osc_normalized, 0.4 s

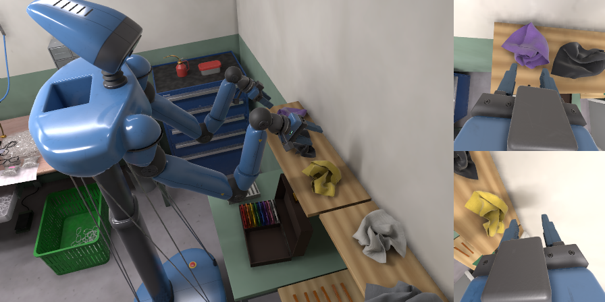R 649 -211 691, 85 -2 -53, 53 -10 84, 50. L 630 217 572, 68 -10 -73, -15 -99 0, 50. Base. Camera 201 -1064 1463, 12 75 -66, 97 -24 -9

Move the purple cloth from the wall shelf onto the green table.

[0.000, 0.000, 0.000, 0.000, 0.000, 0.000, -0.06, 0.164, 0.109, -0.024, -0.009, 0.120, 0.157, -0.13, 0.000, 0.000, 0.000]
